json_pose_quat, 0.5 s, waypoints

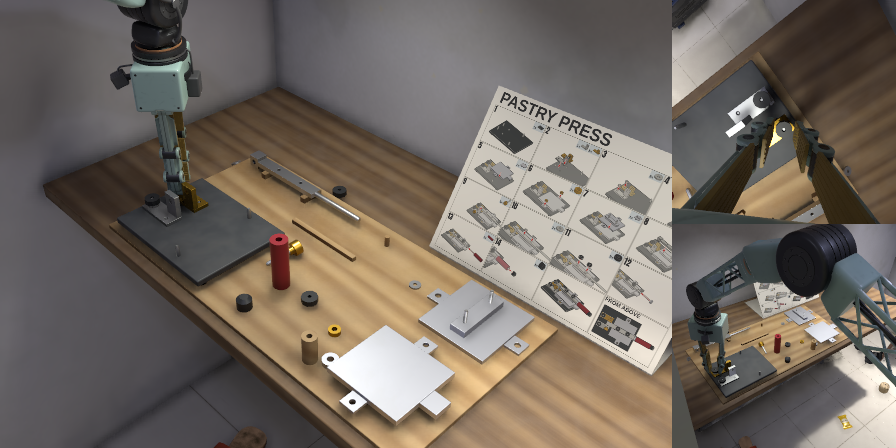R 1004 177 72, 0 0 -100, 70 72 0, 33. Base. Camera 382 -864 844, 56 57 -60, 71 -70 0
{"arm": {"position": [1.004, 0.177, 0.072], "rotation": [0.000, 0.376, 0.927, 0.000], "gripper": 0.033}, "base": [0.000, 0.000, 0.000]}

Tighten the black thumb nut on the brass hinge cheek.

{"arm": {"position": [1.004, 0.177, 0.071], "rotation": [0.001, 0.621, 0.784, 0.002], "gripper": 0.000}}
